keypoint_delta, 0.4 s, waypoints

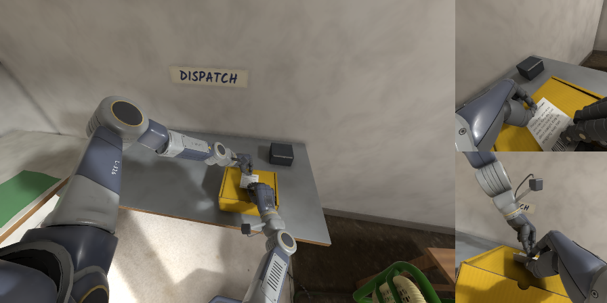R 90 561 395, -34 60 73, 18 -72 67, 0, tips 16 40 124, 17 53 125, 6 45 63, -10 43 56, -22 42 51. L 99 569 483, 34 93 -12, -57 11 -82, 0, tips 12 -45 121, 19 -49 125, 7 -45 63, -10 -43 56, -22 -42 51. Base. Head 10 42. Camera 687, 0 67 74, 100 0 0

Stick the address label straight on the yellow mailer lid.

R499497492499503497500496503t500496500i500504500m500499500r500500500l500500500 L499503501499501501499501501t504489497i501515493m500500500r500500501l501500500 B500500500
